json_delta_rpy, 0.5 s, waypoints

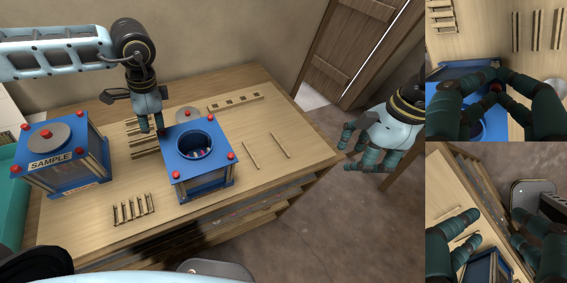R 378 -265 1104, 0 0 -100, -100 0 0, 36, tips 18 -26 131, 19 26 131, -19 26 131, -19 -26 131. L 439 209 1061, -3 8 -100, 91 40 0, 0, tips 19 7 130, 19 -7 130, -19 -5 131, -19 8 131. Base. Head 7 54. Camera 126 9 1457, 58 7 -81, 13 -99 0

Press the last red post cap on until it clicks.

{"right": {"position": {"x": -1.7, "y": -2.2, "z": 0.0}, "rotation": {"roll": -0.2, "pitch": 0.2, "yaw": 0.3}, "grip": 0.31, "thumb": {"thumb_x": 0.0, "thumb_y": 0.7, "thumb_z": 0.0}, "index": {"index_x": 0.0, "index_y": 0.1, "index_z": -0.1}, "middle": {"middle_x": 0.0, "middle_y": -0.1, "middle_z": -0.6}, "ring": {"ring_x": 0.0, "ring_y": 0.1, "ring_z": 0.1}}, "left": {"position": {"x": -2.0, "y": -0.3, "z": -20.0}, "rotation": {"roll": 0.2, "pitch": 0.2, "yaw": 0.0}, "thumb": {"thumb_x": 0.0, "thumb_y": -3.0, "thumb_z": 0.0}, "index": {"index_x": 0.0, "index_y": 2.9, "index_z": -1.6}, "middle": {"middle_x": 0.0, "middle_y": 2.7, "middle_z": -1.8}, "ring": {"ring_x": 0.0, "ring_y": -4.4, "ring_z": -1.5}}, "base": {"forward": 0.1, "left": -0.3, "turn_left": 0.0}}
